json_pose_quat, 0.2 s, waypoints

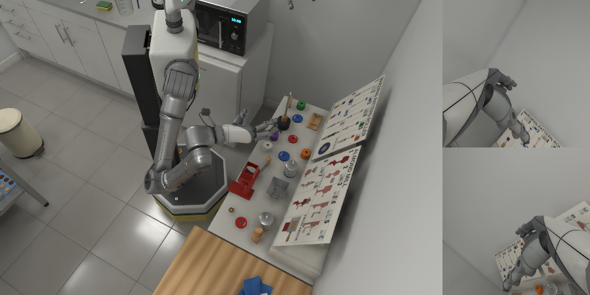R 348 -402 1290, 64 75 -15, 77 -63 12, 104, tips 9 -10 133, 25 112 135, 7 113 135, -11 113 131. L 610 205 1365, 43 -86 -26, -90 -40 -16, 104, tips 9 10 133, 25 -112 135, 7 -113 135, -11 -113 131. Base. Camera 193 -1078 2064, 2 58 -81, 100 -5 -1
{"right": {"position": [0.348, -0.402, 1.290], "rotation": [0.237, -0.670, -0.357, -0.606], "gripper": 0.104, "thumb": [0.009, -0.010, 0.133], "index": [0.025, 0.112, 0.135], "middle": [0.007, 0.113, 0.135], "ring": [-0.011, 0.113, 0.131]}, "left": {"position": [0.610, 0.205, 1.365], "rotation": [0.275, 0.637, -0.472, 0.543], "gripper": 0.104, "thumb": [0.009, 0.010, 0.133], "index": [0.025, -0.112, 0.135], "middle": [0.007, -0.113, 0.135], "ring": [-0.011, -0.113, 0.131]}, "base": [0.000, 0.000, 0.000]}

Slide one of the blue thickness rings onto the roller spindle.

{"right": {"position": [0.349, -0.403, 1.290]}, "left": {"position": [0.611, 0.205, 1.364], "rotation": [0.275, 0.638, -0.472, 0.543]}, "base": [-0.040, -0.036, -0.032]}
